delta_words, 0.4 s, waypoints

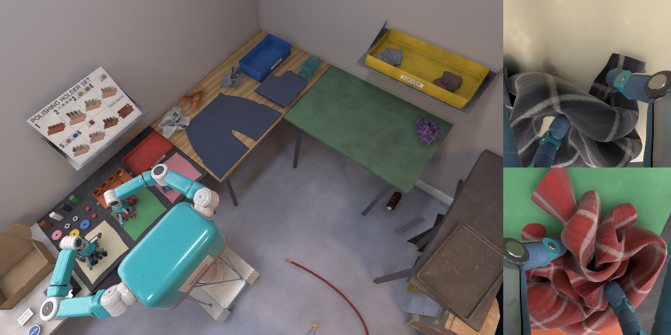R -876 1519 512, -17 98 -1, -98 -17 -8, 48, tips 0 -30 123, 93 0 111, 0 31 123, -94 0 111. L -990 1522 280, 0 100 -1, 100 0 -1, 48, tips 0 30 123, 95 0 110, 0 -31 123, -95 0 110. Base. Camera 2350, -7 89 45, 100 8 0

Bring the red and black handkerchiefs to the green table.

R away 1 close 16t500508500i503500497m500492500r497500497 L down 1 tipaway 0 close 16t500492500i501500499m500508500r498500498 B500500500
